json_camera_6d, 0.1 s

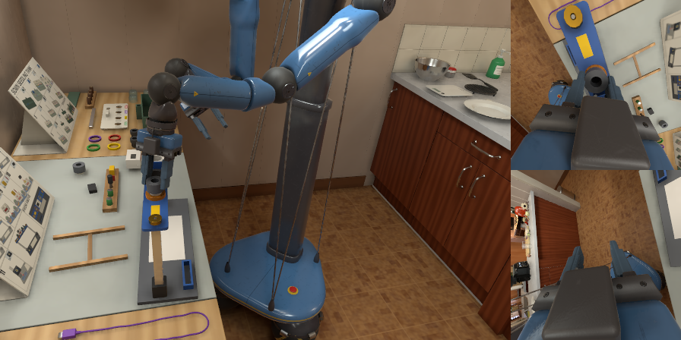R -120 -121 1164, 54 83 -14, -82 56 11, 51. L -242 27 944, -16 94 28, -95 -23 22, 39. Base. Camera 813, 8 -85 -52
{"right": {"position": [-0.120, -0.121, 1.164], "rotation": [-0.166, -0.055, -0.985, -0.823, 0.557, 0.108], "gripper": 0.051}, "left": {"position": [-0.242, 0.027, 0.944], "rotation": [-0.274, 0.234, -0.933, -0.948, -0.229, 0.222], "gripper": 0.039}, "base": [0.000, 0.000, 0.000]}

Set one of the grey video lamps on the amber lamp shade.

{"right": {"position": [-0.120, -0.121, 1.164], "rotation": [-0.166, -0.055, -0.985, -0.824, 0.557, 0.108], "gripper": 0.051}, "left": {"position": [-0.242, 0.032, 0.946], "rotation": [-0.274, 0.234, -0.933, -0.948, -0.229, 0.221], "gripper": 0.000}, "base": [0.000, 0.000, 0.000]}
